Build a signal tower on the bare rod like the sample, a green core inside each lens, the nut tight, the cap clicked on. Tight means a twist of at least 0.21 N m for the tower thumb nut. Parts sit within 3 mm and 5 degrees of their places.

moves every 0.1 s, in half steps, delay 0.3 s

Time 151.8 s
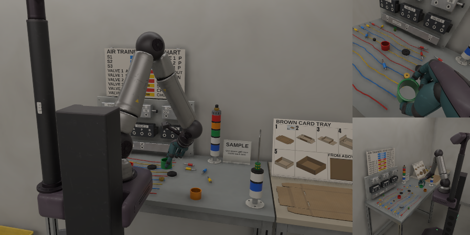C514 R495622558458591502504500600031t515514624i515574626m506544567r490541560l478540555e473504512

R611398466500530500500t500504500r500500501l501499501
R609396467500532500500t501504500
R609394467500532500500
R609394467500532500500
R611396466500532500500e502498496
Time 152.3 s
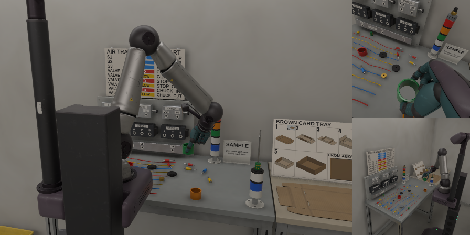C514 R515604553459591509523500597031t515514625i515574625m506544569r490541561l479540555e470500504

R615404465500530500500
R619410465500530500500
R624420464500528500500
R628426463500526500500
R632434461500524500500
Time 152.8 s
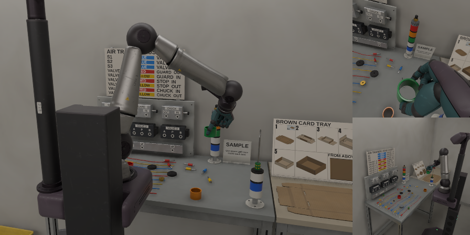C514 R540582546462591519545500589031t515514625i515575625m506544569r490541561l479540556e471500503

R634444461500522500500
R633460462502518499500
R624484464502514499500
R597518471
R567552480
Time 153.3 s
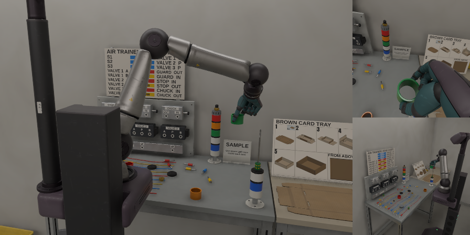C514 R564570540465591524558500582031t515514625i515575625m506544569r490541561l479540556e485506505

R535590490e548538513
R514620495e539536517
R503640498e537536518
R497648500e539538517
R496648498t499504499
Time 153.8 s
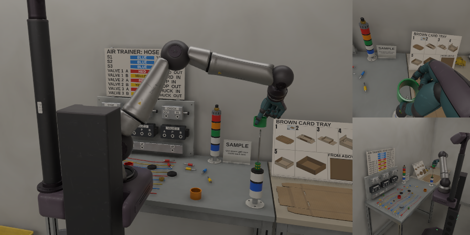C514 R580578536466590526561500579031t515514625i515575625m506544569r490541561l479540556e498514507

R496644498
R496622498
R498594497
R496558498
hold
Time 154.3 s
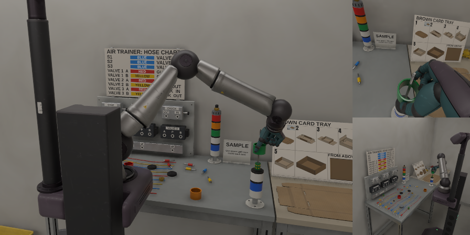C514 R581607536467590526562500579031t515514624i515575625m506544569r490541561l479540556e507523509

hold
hold
hold
hold
hold
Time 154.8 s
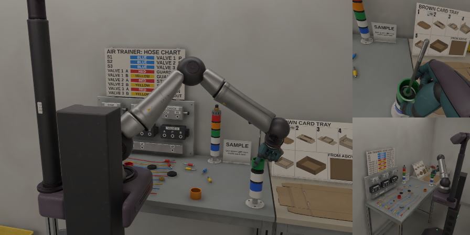C514 R581617536467591526562500579030t514514624i515575625m506544569r490541561l479540556e509525510

hold
R496496498
hold
Rt501503500
R497498500
hold
R497498500
hold
R497498500498500501500
R496502498498500504500
hold
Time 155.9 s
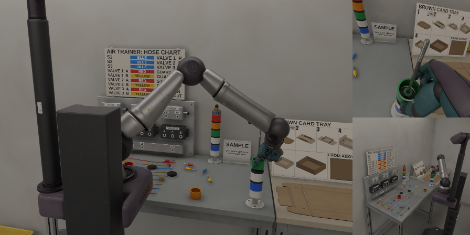C514 R581617536467591526562500579031t515514624i515575625m506544569r490541561l479540556e509525510

R498504497498500504500
R499504498
R499508498
R497510500
R496508498
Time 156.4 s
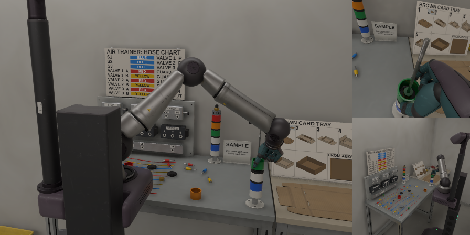C514 R580618536465590525562502579031t515514624i515575625m506544569r490541561l479540556e510526510

R496506498
hold
hold
hold
R497498500500496500500t500503500i500498500
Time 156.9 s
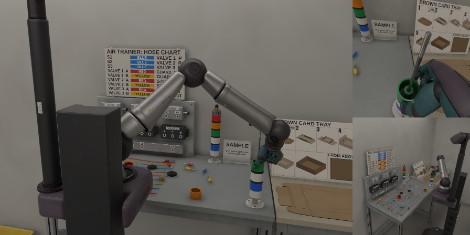C514 R580619536465590525562502579031t515514624i515575625m506544569r490541561l479540556e510527510

R497498500500492500500t500501500i500499500
R497498500500490500500t500499500i500501500
R500496497500492500500t500497500i500503500
R517488493500494500500t500495500i500505500
R535478487t500486500i500516500m500500503r500500502l500500502
R557464494t500490500m500499504
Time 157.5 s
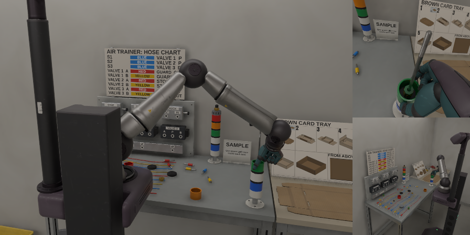C514 R580619536464590524559503581032t515513624i515576625m506544569r490541561l479540556e511528510

R569452510500496500500m500499504e529538496
R562446547500490500500m500500503r500500502l500500502e529544506
R546444583500482500500e525548519
R513452611502476499500e513538532
R481464626502470499500r500499501
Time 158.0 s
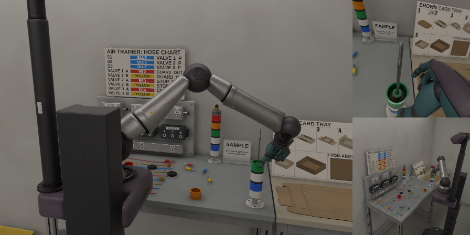C514 R590614535463590523556503583051t515501624i515592625m506543573r490541563l479540558e516533509

R448480627502468499500r500499501
R424490625502466499500
R404502614502466499500
R393508605502466499500
R386514595502468499500
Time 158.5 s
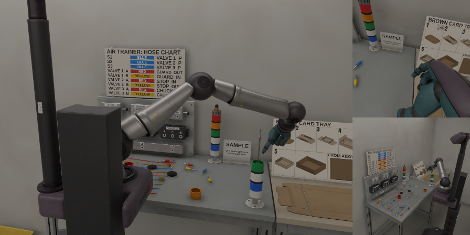C514 R588607560459590515539502592052t515501624i515592625m506544574r490540566l478539559e516538516

R381518592502470499500e447474550
R378524584502472499500e444474549
R375530579502476499500e442474546
R373538570502478499500e443476540
R373544566502482499500e442476536
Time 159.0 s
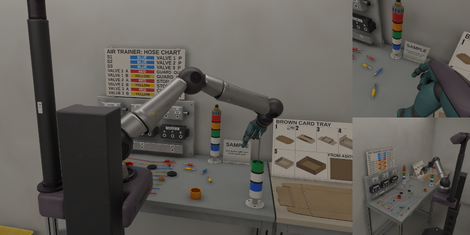C514 R566610579458590507518501598052t515501624i515592625m506544574r490540566l478539559e506533526

R372550558502484499500e445480534
R372554554500486500500
R371560550500490500500
R372564544500492500500
R373568538500494500500
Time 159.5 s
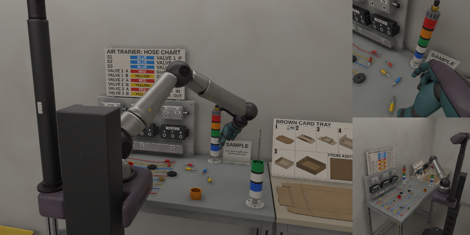C514 R541619592458591502505500600052t515501624i515592625m506544574r490540566l478539559e495529534

R373572536500494500500e459498529
R374574533e461504532
R377578531
R379578527
R386576522
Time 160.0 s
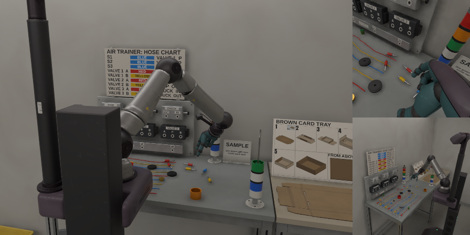C514 R517632601457590500500500600052t515501624i515592625m506544574r490540566l478539559e487527539

R404564517
R425548512
R455530505
hold
hold
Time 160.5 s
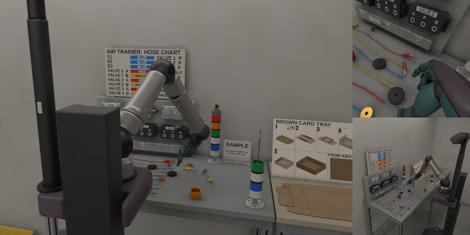C514 R496647606457590499500501600052t515501624i515592625m506544574r490540566l478539559e483530544

hold
hold
hold
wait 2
R502498499
hold
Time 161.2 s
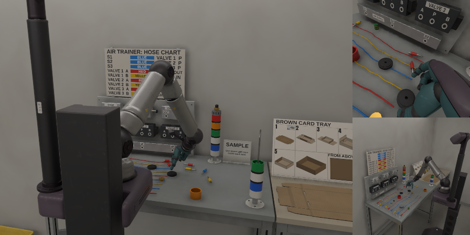C514 R493649606457590500500501600052t515501624i515592625m506544574r490540566l478539559e482530544

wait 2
R500516497t500506500i500494500
R500534497
R500550497t500506500i500494500e513538522
R500554497t500505500i500494500
R500548497502498499500t500505500i500494500
R499538498t500505500i500494500
R499524498t500505500i500495500
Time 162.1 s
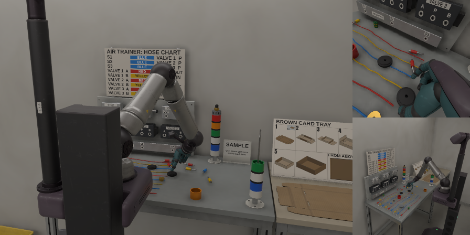C514 R493655606457590499500501600042t515508624i515585625m506544574r490540566l478539559e484535547

Ri500495500
Rt500504500i500495500
Rt500504500i500495500
Rt500504500i500495500
Rt500502500i500497500
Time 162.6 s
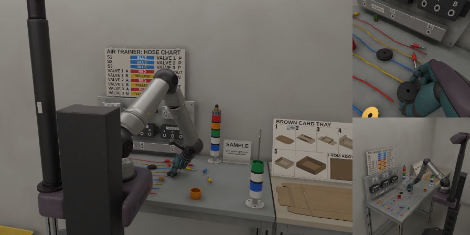C514 R493660606458591500499500600032t515513624i515577625m506544574r490540566l478539559e486538549

Rt500507499i501494499m500500498r500500499l500500499
Rt501511499i502490498m500500497r500500497l501500497
Rt501512499i502489498m500500497
Rt500513499i501488498m500500497r500500497
R500496497t500511499i500490499m500500497r500500497l501500498
R502476496t500509499i500492499m500500497l500500498
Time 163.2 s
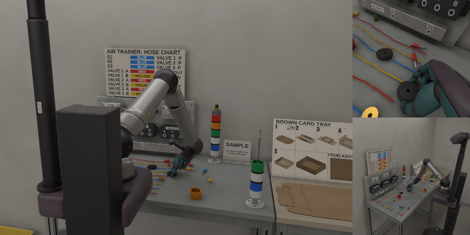C514 R493660606458591500499500600029t515515624i516574625m506544571r490540563l479539556e486538549

R507452493t500507499i501493499m500500497r500500497l500500498
R522420482500502500500t500506499i501494499m500500497l500500498
R537396469500504500500r500501498l500501499
R555384454500508500500t500505499i500495499
R567382443500512500500t500505500m500500501r499502500e482426439
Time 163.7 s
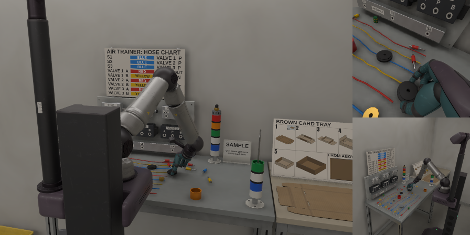C514 R495653605458591500500500600029t515515624i515574625m507544566r491540559l479540554e485534546

R577388433500516500500i500496500l500500501e484434440
R584394428498518501500m500500502r500500501
R589400425498520501500r500500501
R591404421498522501500t500504499r500500501l501500501
R591404421500524500500m500500501r500500501
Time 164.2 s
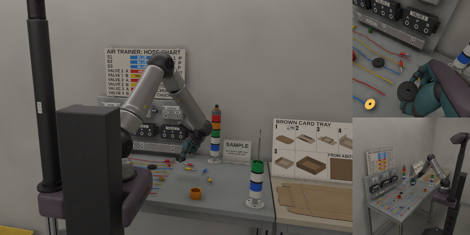C514 R507632595458591504508500600029t515515624i514575626m507544567r490542559l478540554e482520535

R593404420500526500500
R591404421500526500500t500504500
R591402421500526500500
R591402424500526500500
R591400424500528500500
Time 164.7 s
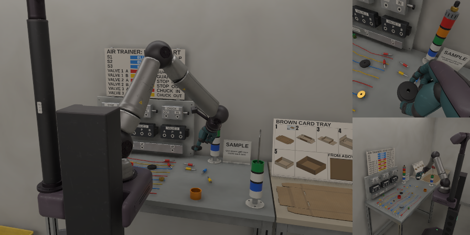C514 R527612578459591511526500597030t515515624i514575626m506544568r490541561l479540555e481511523

R588400423500528500500e491482467
R586398424500528500500
R586398424500526500500
R586398424500524500500
R589402422500524500500
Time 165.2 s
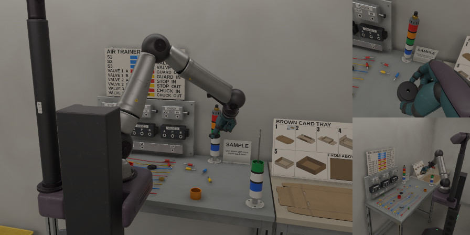C514 R544594565462591518542500591030t515515624i514575626m506544568r490541561l479540555e479506514

R593408420500522500500
R599422415500520500500
R602440413500518500500
R602468413500514500500
R594494419500510500500
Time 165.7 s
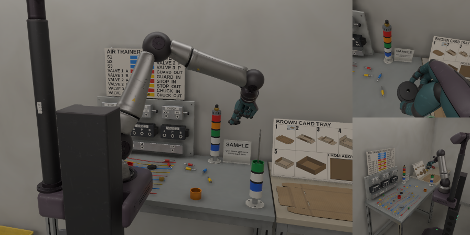C514 R564574549466591524557500582030t515515624i514575626m506544568r490541561l479540555e483506510

R571522438e567540494
R544538459e549532500
R522534479
hold
hold
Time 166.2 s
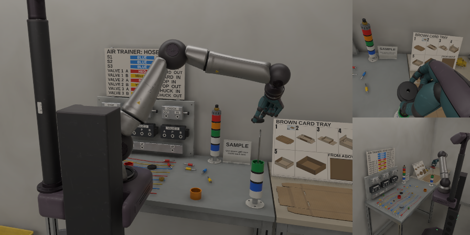C514 R580575536467591526562500579030t515515624i514575626m506544568r490541561l479540555e496513508

hold
hold
hold
hold
hold
R494498499
